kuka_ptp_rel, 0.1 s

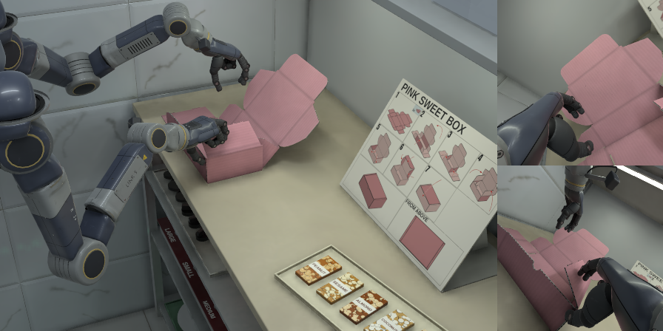R joints -6 16 -31 101 -9 -49 18, 529 56 90, 46 21 -86, 79 36 50, 67, tips 15 7 125, 23 91 125, 6 87 125, -9 40 64, -21 39 57. L joints 34 60 -48 77 31 -76 21, 658 251 154, 11 0 -99, -99 -4 -11, 52, tips 15 -13 124, 24 -80 126, 6 -80 125, -10 -41 64, -22 -40 57. Torso joints 603. Base. Camera 45 -1352 984, 32 78 -54, 92 -38 0

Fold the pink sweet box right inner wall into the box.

R: GRIP(48.4)
R: SET_ring({ring_x 0.0, ring_y 0.0, ring_z -1.3})
R: SET_little({little_x 0.8, little_y 1.0, little_z -1.3})
L: PTP_REL {A1 -1.30, A2 1.70, A3 1.06, A4 -4.76, A5 0.12, A6 3.88, A7 -1.73}
